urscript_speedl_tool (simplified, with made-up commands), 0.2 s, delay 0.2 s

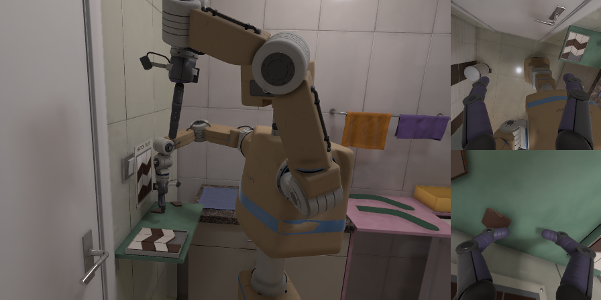R -276 572 1200, -4 100 -2, 33 -1 -94, 51, tips 0 -34 132, 0 33 133. L -111 91 611, -15 99 -3, -17 0 99, 126, tips 0 75 146, 0 -74 147. Base. Camera 604, 1 22 98, 100 -4 0

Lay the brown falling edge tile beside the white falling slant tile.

right: speedl(in_tool([-0.026, -0.067, 0.021, 0.04, -0.03, 0.60]), a=5)
right: rq_move(152)
right: set_thumb([0.000, 0.000, 0.000])
right: set_index([0.000, 0.000, 0.000])
left: speedl(in_tool([0.002, 0.000, 0.001, 0.00, 0.00, 0.00]), a=5)
left: rq_move(0)
left: set_thumb([0.000, 0.000, 0.000])
left: set_index([0.000, 0.000, 0.000])
set_base([0.000, 0.000, 0.00])
